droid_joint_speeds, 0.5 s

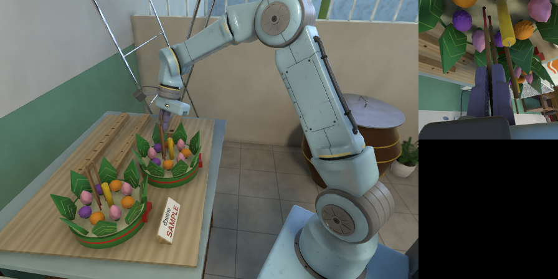R joints 20 32 19 90 -6 71 63, 599 7 168, 2 37 -93, -100 5 0, 4. Torso joints 440. Base. Camera 121 448 547, 47 -68 -56, -82 -57 1

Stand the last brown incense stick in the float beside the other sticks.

[0.00, 0.02, 0.00, 0.02, 0.02, -0.05, 0.00, 1.00, 0.000, 0.000, 0.000, 0.000]
